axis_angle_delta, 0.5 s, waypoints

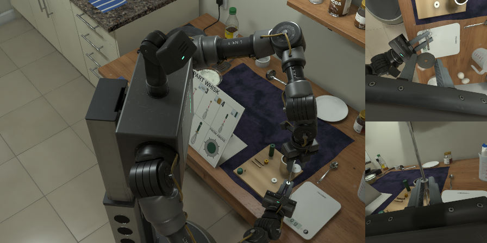R 493 36 159, 36 93 -2, 93 -36 -1, 13. L 500 15 297, 1 0 -100, 91 42 1, 38. Base. Camera 282 -963 1570, -11 66 -74, 99 13 -4

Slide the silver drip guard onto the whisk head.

right position: 0.0 0.0 0.0; gripper: 0.0
left position: -0.9 1.9 -1.0; gripper: 0.0
base: 0.0 0.0 0.0
